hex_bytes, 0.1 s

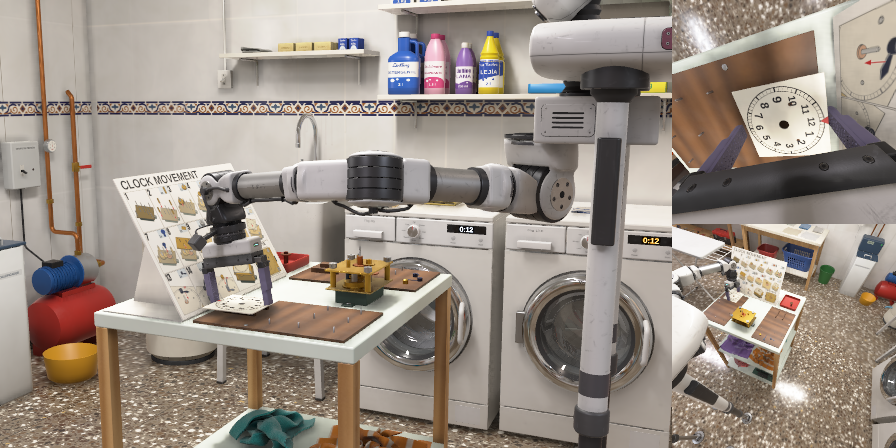R -187 383 1453, 16 98 -7, -90 18 41, 110. Base. Camera 403, 0 16 99, 100 0 0

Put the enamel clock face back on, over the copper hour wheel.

7FA7F3808800800800000800800800
